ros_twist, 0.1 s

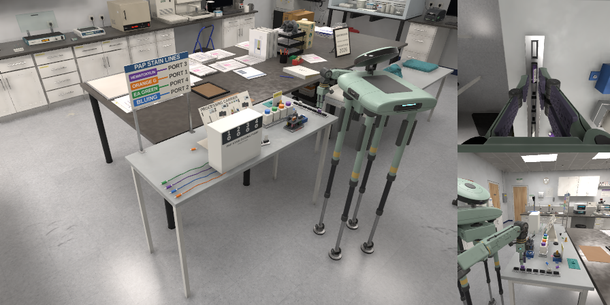R 479 119 969, 0 1 -100, -50 87 1, 16. Base. Camera -1585 1237 2023, 82 -16 -55, -20 -98 -1

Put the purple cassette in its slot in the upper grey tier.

twist: {linear: {x: 0.003, y: 0.004, z: -0.046}, angular: {x: 0.00, y: 0.00, z: -0.05}}
gripper: {position: 0.016}
cmd_vel: {linear: {x: 0.000, y: 0.000}, angular: {z: 0.00}}
